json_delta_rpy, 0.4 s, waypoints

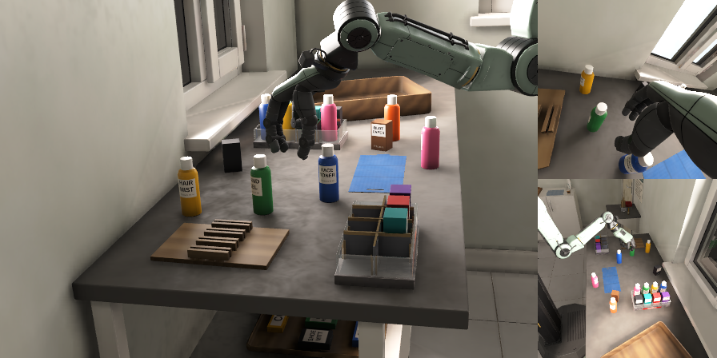R 580 126 117, 10 11 -99, 75 -66 0, 46, tips 19 24 149, 30 89 150, 8 89 150, -13 48 80. Base. Camera 393 1310 482, 18 -92 -34, -98 -17 -6

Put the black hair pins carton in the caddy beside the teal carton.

{"arm": {"position": {"x": 94.0, "y": -116.4, "z": 1.1}, "rotation": {"roll": 3.3, "pitch": -3.1, "yaw": -20.5}, "thumb": {"thumb_x": 0.1, "thumb_y": 0.4, "thumb_z": 0.0}, "middle": {"middle_x": 0.0, "middle_y": 0.1, "middle_z": 0.0}, "ring": {"ring_x": 0.0, "ring_y": 0.0, "ring_z": 0.1}}}
